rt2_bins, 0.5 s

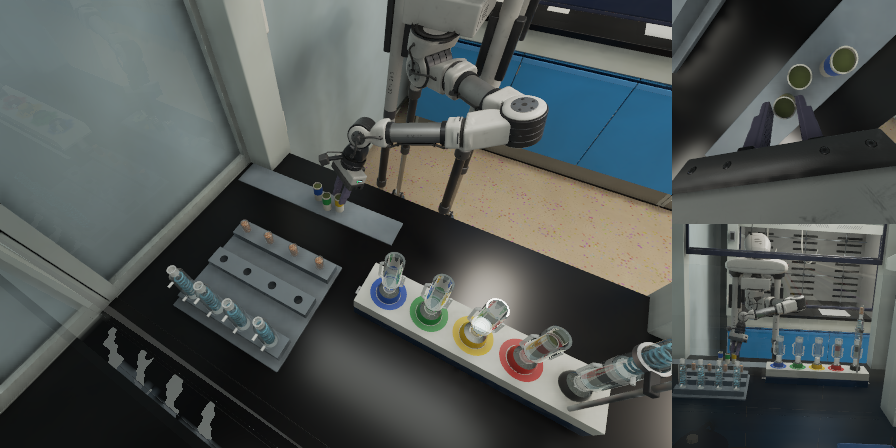R 619 -89 74, 29 -18 -94, -53 -85 0, 30. Base. Camera 1169 265 862, -47 -32 -82, -51 86 -4

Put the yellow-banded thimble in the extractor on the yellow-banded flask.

0 128 129 145 128 128 128 194 128 128 128
